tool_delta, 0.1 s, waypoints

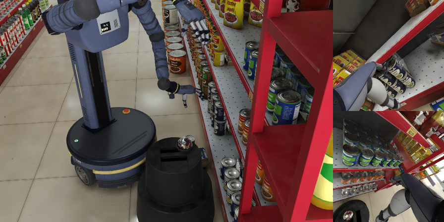R 89 482 1204, 0 100 0, 74 0 -67, 96, tips 15 -12 123, 21 106 124, 4 106 125, -13 107 122, -28 104 102. L 120 1053 1634, 36 92 13, -92 38 -11, 91, tips 15 6 124, 21 -100 125, 4 -100 125, -12 -100 122, -28 -100 104. Camera 1466, -2 56 83, 100 4 0

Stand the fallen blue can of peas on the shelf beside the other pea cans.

R500500508 L501503507500500500499t499500500i500500500m500500500r500500500
